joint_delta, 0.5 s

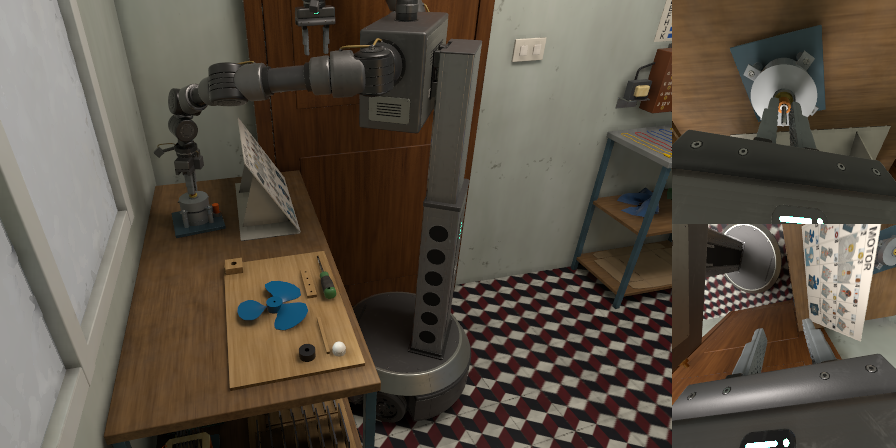R joints 152 -3 -102 110 -46 52 -87, 312 46 533, 0 0 -100, 82 58 0, 48. L joints 87 19 -118 50 -64 14 -39, 661 301 129, 3 1 -100, 27 -96 0, 15. Torso joints 849. Base. Camera -280 1459 842, 30 -80 -52, -94 -35 -2

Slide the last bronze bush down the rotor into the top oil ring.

L495495497489503505496496 B500500500
